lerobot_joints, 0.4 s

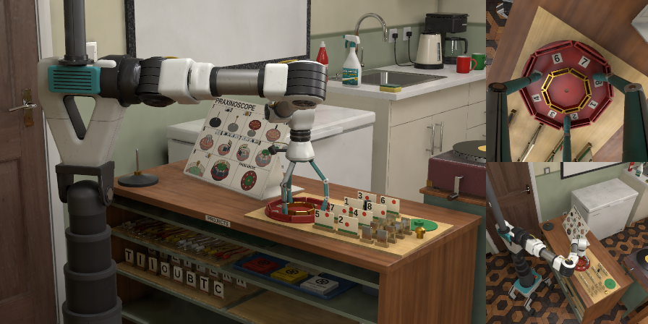R joints 66 100 -87 126 80 -70 54, 340 -524 845, 0 0 -100, 90 -44 0, 123, tips 0 -68 200, 59 34 200, -59 35 200. Torso joints 365. Base. Camera -1827 -902 1543, 94 24 -25, 24 -97 0
{"j1.pos": 65.8, "j2.pos": 99.5, "j3.pos": -86.7, "j4.pos": 125.7, "j5.pos": 79.7, "j6.pos": -69.6, "j7.pos": 54.3, "grip.pos": 71, "thumb_x.pos": 0.0, "thumb_y.pos": -67.9, "thumb_z.pos": 199.9, "index_x.pos": 58.6, "index_y.pos": 33.9, "index_z.pos": 199.7, "middle_x.pos": -59.5, "middle_y.pos": 34.6, "middle_z.pos": 199.9, "t1.pos": 364.7, "forward.pos": 0.0, "left.pos": 0.0, "turn_left.pos": 0.0}

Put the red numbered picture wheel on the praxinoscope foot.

{"j1.pos": 65.8, "j2.pos": 99.5, "j3.pos": -86.7, "j4.pos": 125.7, "j5.pos": 79.6, "j6.pos": -69.6, "j7.pos": 54.4, "grip.pos": 64, "thumb_x.pos": 0.0, "thumb_y.pos": -61.8, "thumb_z.pos": 199.9, "index_x.pos": 52.7, "index_y.pos": 30.9, "index_z.pos": 199.6, "middle_x.pos": -55.3, "middle_y.pos": 31.7, "middle_z.pos": 199.8, "t1.pos": 364.7, "forward.pos": 0.0, "left.pos": 0.1, "turn_left.pos": 0.0}
